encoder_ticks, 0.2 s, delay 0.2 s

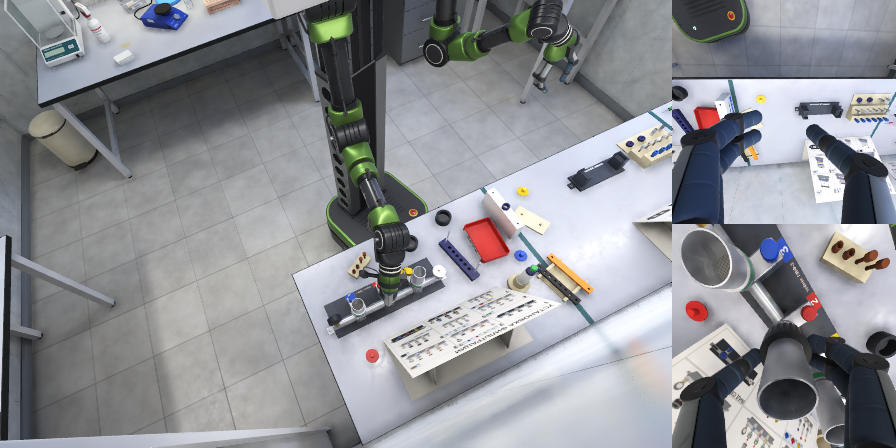R joints 24 8 81 -18 -54 -151, 526 -445 142, -1 1 -100, -69 73 2, 48, tips 0 -32 145, 12 33 146, -12 33 146. L joints 5 -3 135 -38 -98 -129, 448 323 386, 20 5 -98, 34 93 12, 48, tips 0 33 145, 12 -32 147, -12 -32 146. Torso joints 831. Base. Camera 764 -712 1218, -42 24 -87, 65 75 -10
2318,2145,2969,1847,1435,328,48,0,-32,145,12,33,146,-12,33,146,2102,2015,3581,1618,937,579,48,0,33,145,12,-32,147,-12,-32,146,831,0,0,2048

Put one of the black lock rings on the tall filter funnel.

2318,2150,2915,1835,1484,349,33,0,-20,142,12,22,144,-12,22,145,2102,2015,3581,1618,937,579,48,0,34,145,12,-32,147,-12,-33,146,831,0,0,2048
